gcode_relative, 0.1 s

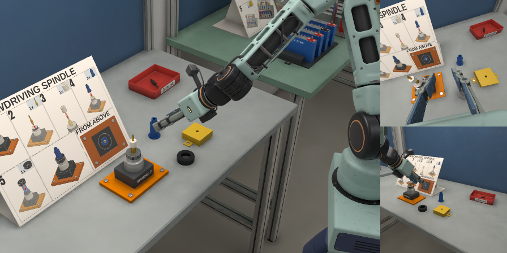R 551 -129 158, 65 -28 -71, -40 -92 -1, 50. Camera 259 983 977, 16 -79 -59, -97 -22 3

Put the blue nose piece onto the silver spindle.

G91 G1 X3.8 Y-19.3 Z-11.2 A-0.4 B0.0 C-1.9 S50.0
